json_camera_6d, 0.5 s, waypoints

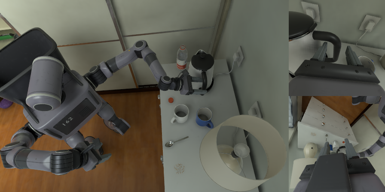R -168 225 776, 41 10 91, -68 -63 38, 50. L 305 -52 1003, 98 6 21, 4 90 -43, 60. Camera 1843, -13 -45 -88
{"right": {"position": [-0.168, 0.225, 0.776], "rotation": [-0.611, 0.769, 0.188, -0.677, -0.631, 0.378], "gripper": 0.050}, "left": {"position": [0.305, -0.052, 1.003], "rotation": [0.217, -0.430, -0.876, 0.039, 0.901, -0.432], "gripper": 0.060}}

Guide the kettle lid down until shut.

{"right": {"position": [-0.168, 0.225, 0.776], "rotation": [-0.611, 0.769, 0.188, -0.677, -0.631, 0.378], "gripper": 0.050}, "left": {"position": [0.231, -0.058, 0.985], "rotation": [0.267, -0.530, -0.805, 0.059, 0.843, -0.535], "gripper": 0.060}}
